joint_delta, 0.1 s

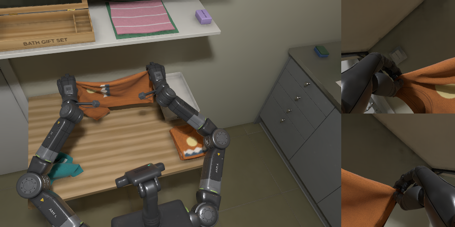R joints 129 32 -78 76 -146 54 -123, 793 -171 324, 78 0 -63, 63 0 78, 0, tips 16 47 121, 22 60 126, 5 58 125, -13 53 122, -28 55 109. L joints 129 35 -78 76 36 -52 55, 794 198 322, 78 0 -63, -63 0 -78, 0, tips 16 -45 122, 20 -59 125, 4 -59 125, -13 -53 122, -27 -56 109. Torso joints 86. Base. Camera -179 124 1244, 58 -26 -77, -31 -95 9

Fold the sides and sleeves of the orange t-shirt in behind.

R497523500543512526506500t503520489i498483493m500493497l500500500 L497516502543509468509500t503478489i499517493m500508497l500500500 B500500500
